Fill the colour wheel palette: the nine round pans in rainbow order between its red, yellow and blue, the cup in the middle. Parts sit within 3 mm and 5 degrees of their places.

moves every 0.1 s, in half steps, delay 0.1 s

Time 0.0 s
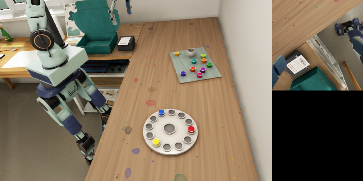C543 R460606521499600500448500414138e391504477

hold
B500502500
B501508500
B502516500
B503523500
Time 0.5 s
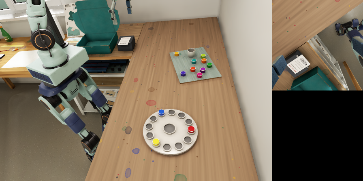C543 R461606523499600500448500414138e392504478

B504527500
B505531499
B505532499
B504531500
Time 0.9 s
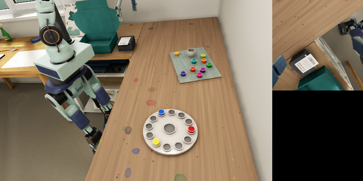C543 R469606532499600500448500414138e399504487

B504527500
B503522500
B502516500
B501508500
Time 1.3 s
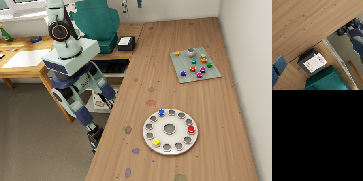C543 R477606541499600500448499414138e407504496

hold
hold
hold
hold
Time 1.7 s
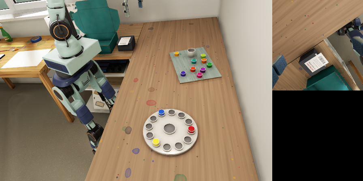C543 R477606542499600500448500414138e408504498

hold
R502500498500500500460
R509508491500500500460
R523516482500500500460
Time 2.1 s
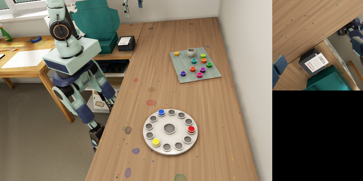C543 R477606541499600500448500414132e408504498

R538526469498500498460
R552534461498500494460
R563542450495500492460
R572548441495500492460
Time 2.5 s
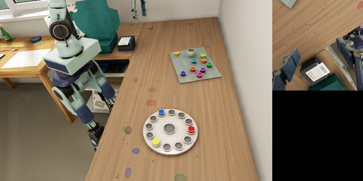C543 R487612534501600499448500414077e413506498

R578552439495500492500
R578552437495500492500
R576550439495500490500
R576550439495500490500
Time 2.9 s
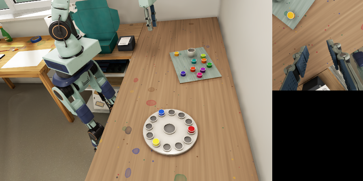C543 R503624521506600495448499415045e424511498

R578550439495500490500
R578552437495500490500
R576552441495500490500
R576552439495500490500
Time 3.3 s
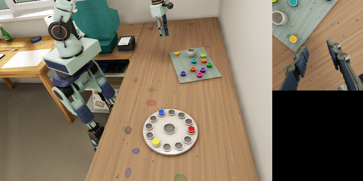C543 R520635508512599492448499415045e436519497

R578550439495500490500
R578550439495500490500
R578552441495500490500
R576554441495502490500
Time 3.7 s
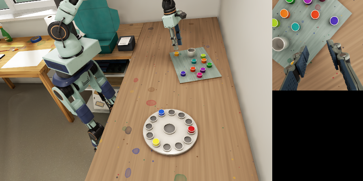C543 R537646494517598488448499415045e449530494

R572560441495502490500
R565564448497500490500
R550562463497500492500
R531556480498500494500
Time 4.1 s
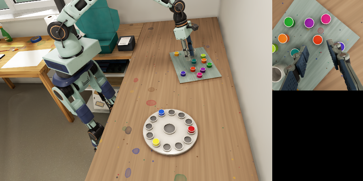C543 R551660482522596486447500415045e460544490

R516542493
R506526498
R500512500
hold
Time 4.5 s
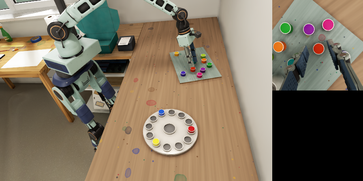C543 R554668481524596485447500415045e464552490

hold
hold
R500512500
R498526502
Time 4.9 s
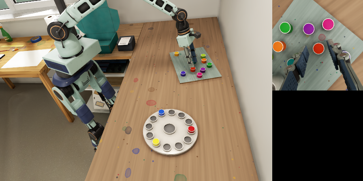C543 R554668481525596485447500415045e464552490

R498534502
R500534502
R502524500
R500514500500500498478
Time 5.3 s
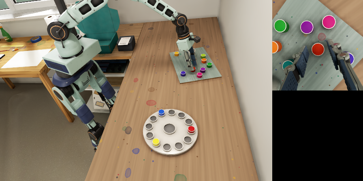C543 R554675481524596485447500415045e465556490

R500504500
R500502502
hold
hold
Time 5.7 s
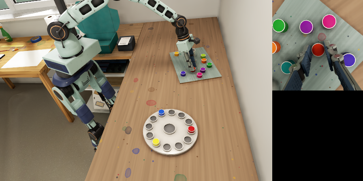C543 R554676481525596485447500415029e466557491

hold
hold
R500502500500500502490
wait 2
R498488500
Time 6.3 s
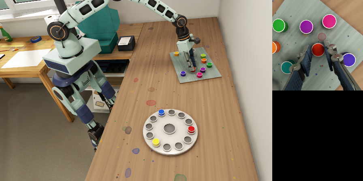C543 R554676481525596485447500415028e466557491

R498470496
R497450486500504500500
R492442468500510500500
R486448439500514500500
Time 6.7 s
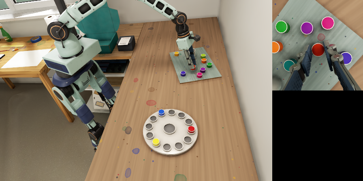C543 R554670480525596484446500416028e464553490

R480462413500514500500
R476480401500514500500
R473492398500514500500
R475498397500514500500
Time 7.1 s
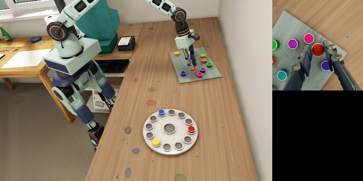C543 R550662463523596482438500422028e461546483

R475500397500514502500
R475500395498514502500
R475500397498516500500
R475500399500514498500
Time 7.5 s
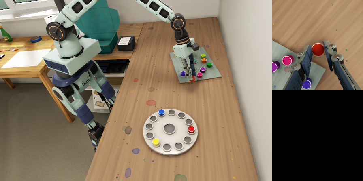C543 R544662441520596480430500429028e459545473

R473500398500514500500
R473500398500514500500
R475500399498514500500
R475500399498514500500
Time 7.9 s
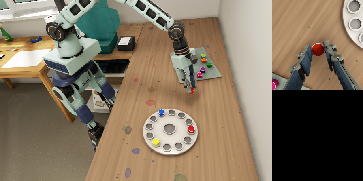C543 R539662418518596478422500437028e458547462

R473500398500516500500
R473500396500514498500
R475500397498514498500
R473500398498514500500
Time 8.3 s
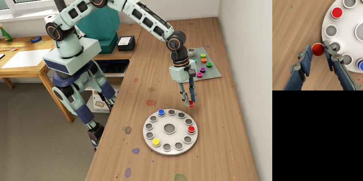C543 R533662396516596476416500446028e456551451

R475500399500514500500
R475504397500516500500
R476510403498514500500
R481518423498510500500
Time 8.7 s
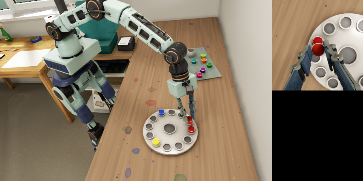C543 R528662374513596474410500456028e454560440

R486524445498506498500
R494524470
R499520490
R500512500
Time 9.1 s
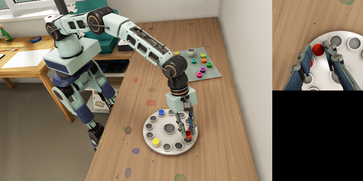C543 R525667361512596473408500460028e453570433

hold
hold
hold
hold
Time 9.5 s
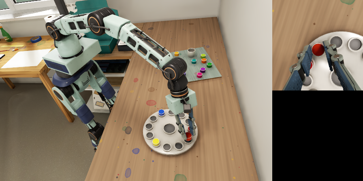C543 R525668361512595473408500460028e453570433

R500504504
R500508506
R500510504
R500510502
R500510500502500500500
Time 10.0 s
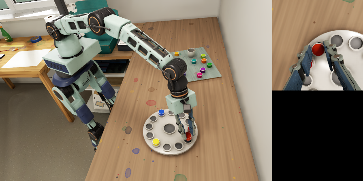C543 R525670362512595473408500460028e453571433

R500510500
R500512500
R500512500
R500512500
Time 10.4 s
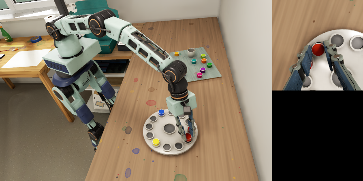C543 R525672362512596474408500460028e453573433

R500510500
R500510500
R500510500
R500508500
